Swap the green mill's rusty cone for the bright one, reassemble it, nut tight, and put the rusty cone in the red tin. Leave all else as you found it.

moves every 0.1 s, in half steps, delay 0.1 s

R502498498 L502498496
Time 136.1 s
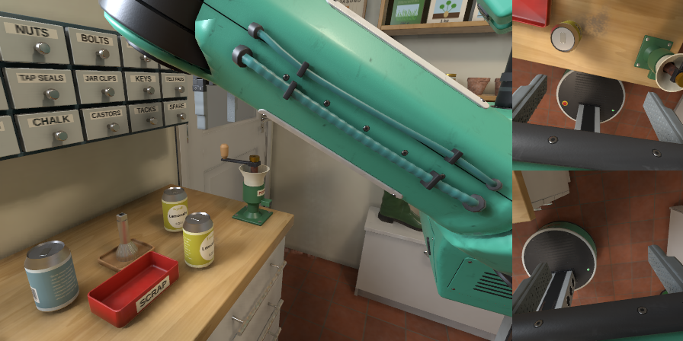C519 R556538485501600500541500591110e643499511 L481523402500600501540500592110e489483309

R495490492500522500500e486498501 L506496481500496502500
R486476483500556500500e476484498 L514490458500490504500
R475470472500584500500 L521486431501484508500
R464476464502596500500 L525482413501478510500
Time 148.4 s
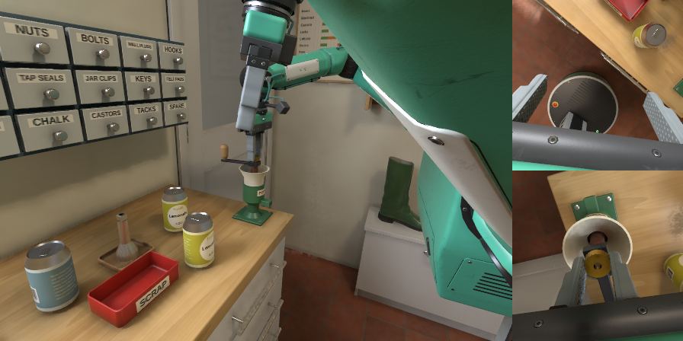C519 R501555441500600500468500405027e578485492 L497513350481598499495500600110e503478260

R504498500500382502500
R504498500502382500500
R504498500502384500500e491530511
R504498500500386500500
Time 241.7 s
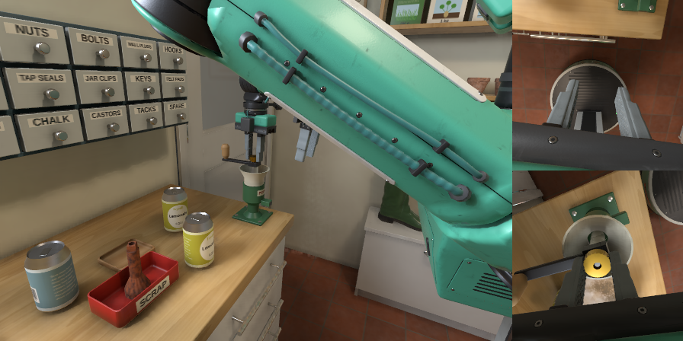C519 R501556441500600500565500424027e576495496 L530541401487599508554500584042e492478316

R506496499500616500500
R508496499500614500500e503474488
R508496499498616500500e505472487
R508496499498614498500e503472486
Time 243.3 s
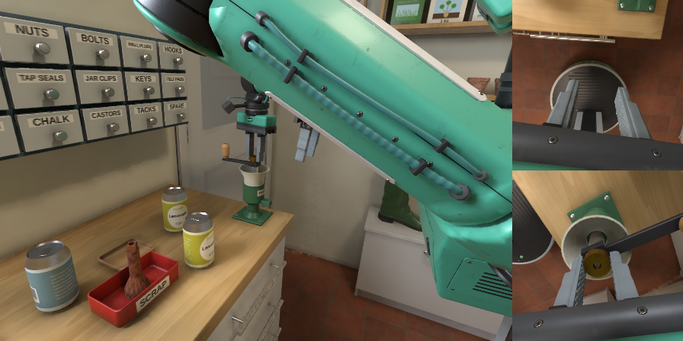C519 R502556441500600501431500572028e580471482 L530541401487599508554500584042e492479316

hold
R502498498500516500500e497492490
R502498498500530500500e498464464
R502496498500524500500e500462462
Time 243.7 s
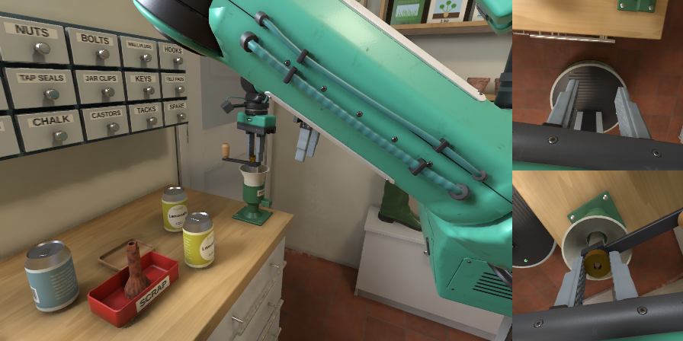C519 R502556441500600500436500576028e580468480 L530541401487599508554500584042e492478316

R502496498500512500500
hold
hold
hold
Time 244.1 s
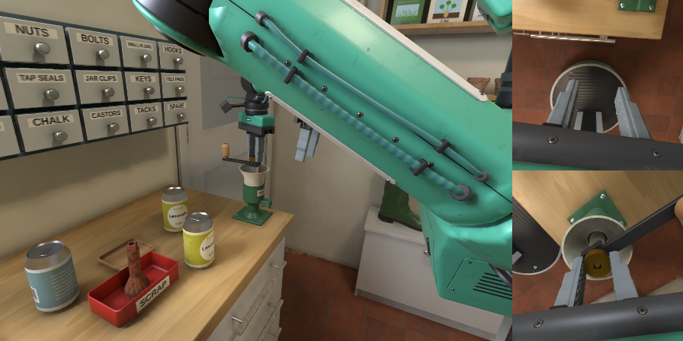C519 R502556441500600500441500580027e580465477 L530541401487599508554500584042e492479316

hold
hold
R502494498
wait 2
R502494498500458500513
R502494498500412500500
R502498500500388500500
R502500500500388500500
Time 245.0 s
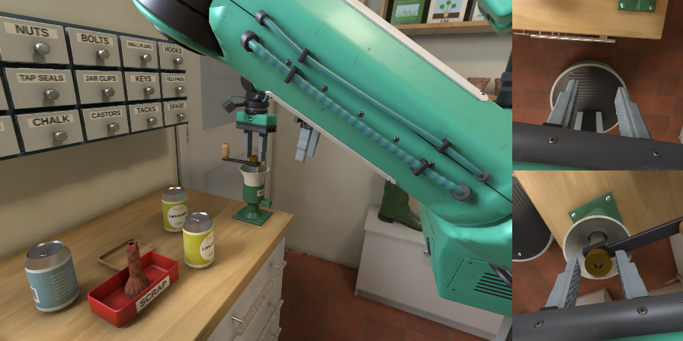C519 R502555441500600500414500550041e580471482 L530541401487599508554500584042e492479316

R502500498500386500500e493538527
R502500498502384500500
R502498498502384502500
R502498498500384500500
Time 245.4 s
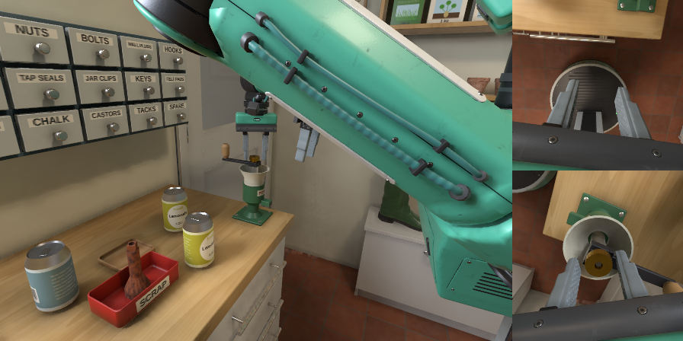C519 R502555441500600500405500470041e579479488 L530541401487599508554500584042e492479316

R502498498500384500500e492532519
R502500498500386500500
R502498498500388500500
R502498498500404500460
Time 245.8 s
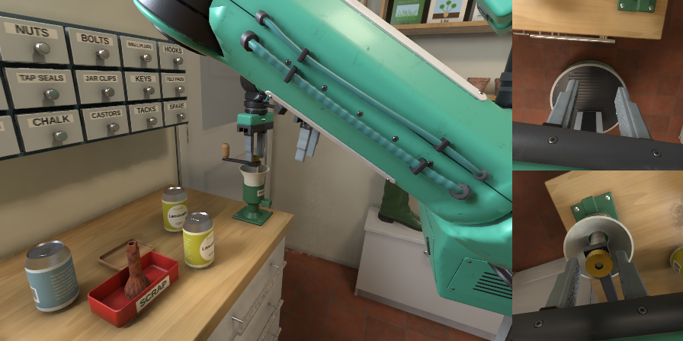C519 R502555441500600500458500409041e578485492 L530541401487599508554500584042e492478316

R502498498500480502500e498504500
R502500498500562500500
R502498500500606500500
R502498500500618500500e502468480
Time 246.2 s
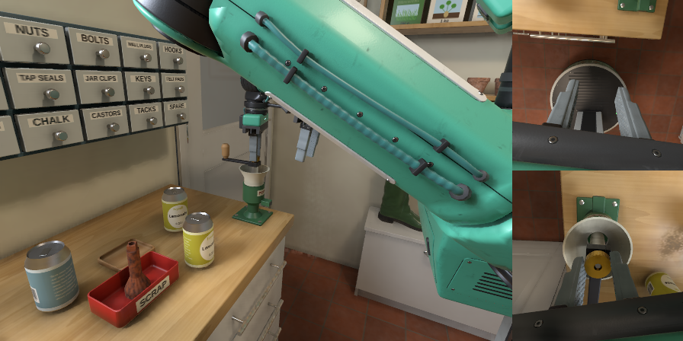C519 R502555441500600500457500410029e578484491 L530541401487599508554500584042e492479316

R502498500500618500500
R502498500500618500500
R502498502500618500500
R504498502500620500500e501464472
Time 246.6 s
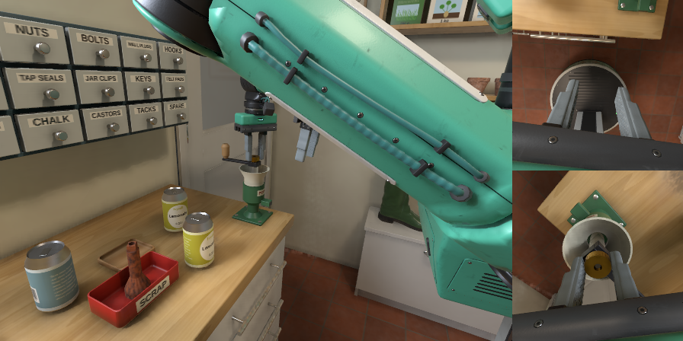C519 R501555441500600500404500471029e579477487 L530541401487599508554500584042e492479316

R504498500500616500500
R504498500500608500500
R504498498500570500500
hold
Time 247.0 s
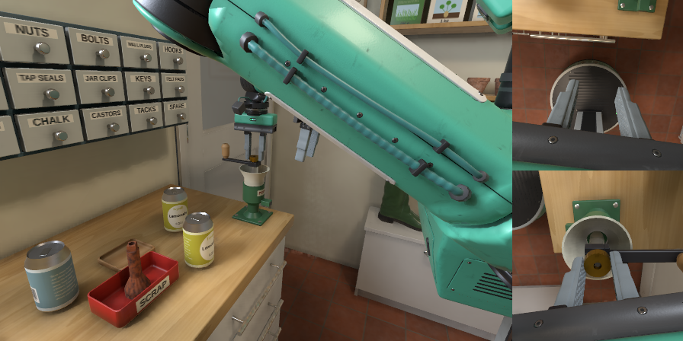C519 R501555441500600501411500545029e580470482 L530541401487599508554500584042e492479316

hold
hold
R504498500500504500513
hold
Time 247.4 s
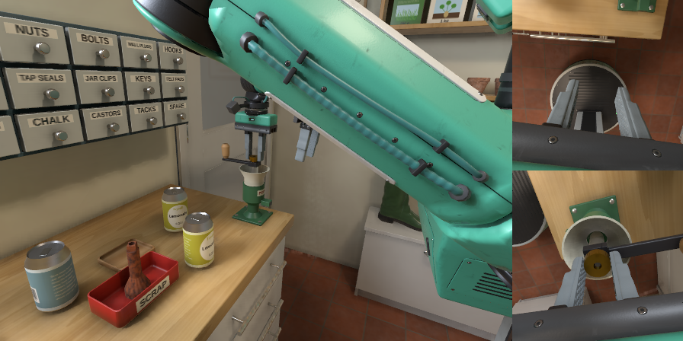C519 R501555441500600501413500550030e580470482 L530541401487599508554500584042e492479316

hold
R502498498500500500500
R502484498500498500540
R502460496500494500540
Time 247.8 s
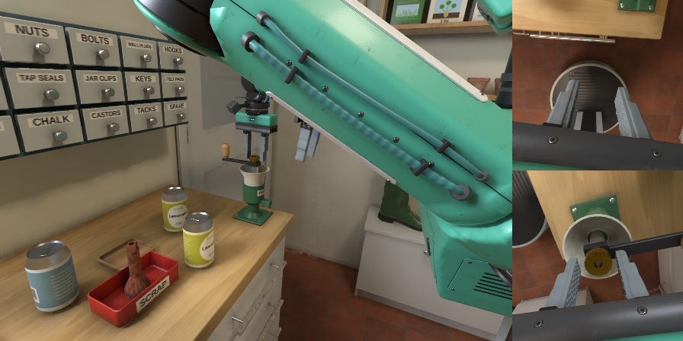C519 R502555441500600500414500551052e581470482 L530541401487599508554500584042e492479316

R507440493500486500540
R519432488500476500529
R530432483500470500500
R540436478500466500500e532482503
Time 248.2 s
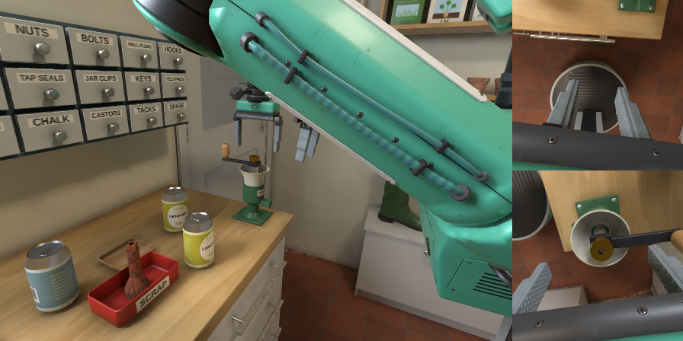C519 R504543440500600500408500540110e586467482 L530541401487599508554500584042e492479316

R544450477500470500500
R540460480500474500500
R529474485500484500500
R513490493500492498500
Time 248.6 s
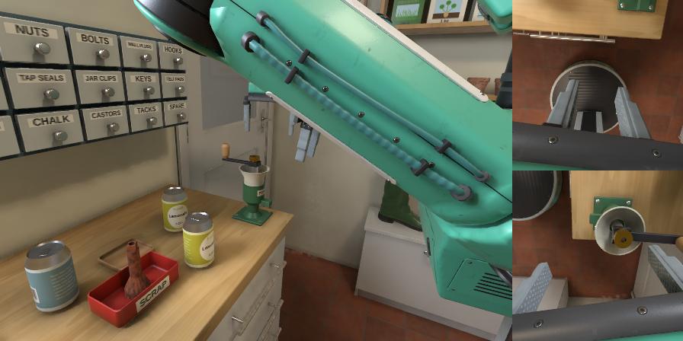C519 R512533436499600500402499520110e592464483 L530541401487599508554500584042e492479316

hold
R500500498500500500500
hold
hold
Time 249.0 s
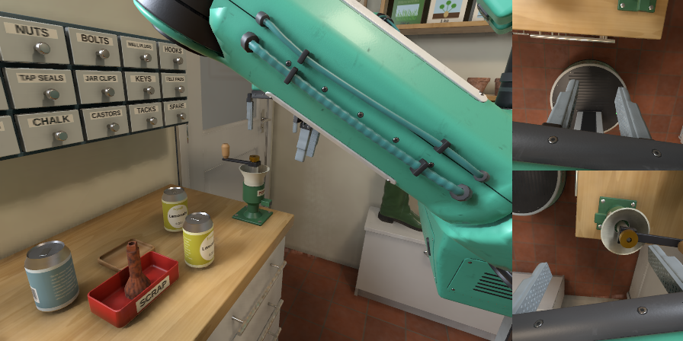C519 R513533436500600500402500518110e592464483 L530541401487599508554500584042e492479316

hold
hold
hold
hold
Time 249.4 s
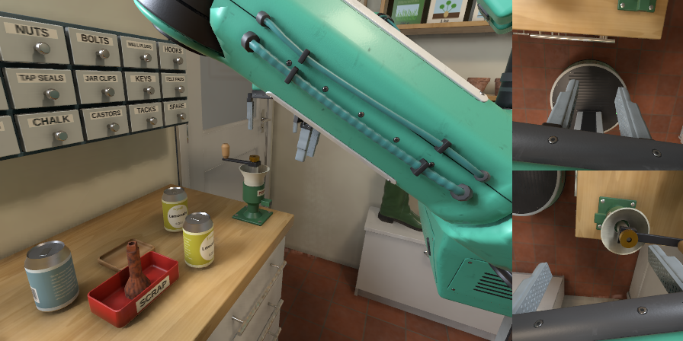C519 R513533436500600500402500518110e592464483 L530541401487599508554500584042e492479316

hold
hold
hold
hold
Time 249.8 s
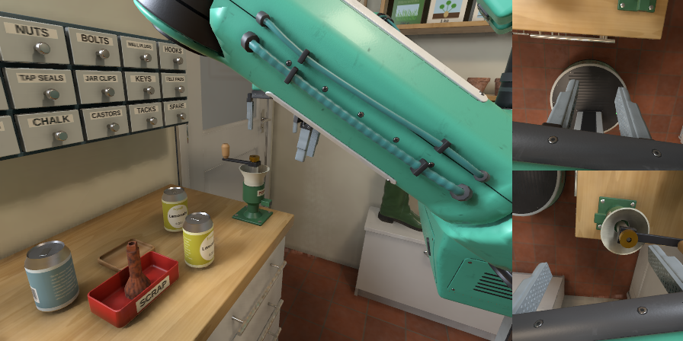C519 R513533436500600500402500518110e592464483 L530541401487599508554500584042e492479316

hold
hold
hold
hold
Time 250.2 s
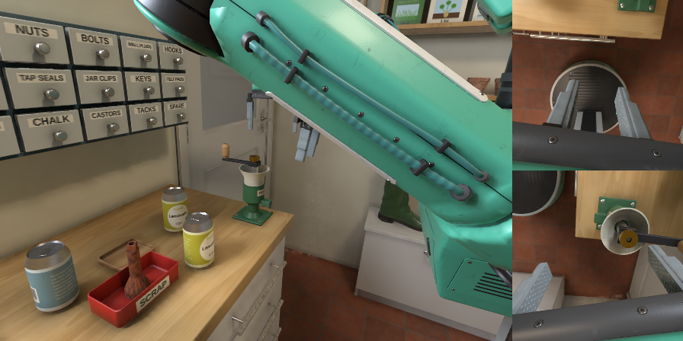C519 R513533436500600500402500518110e592464483 L530541401487599508554500584042e492479316

done
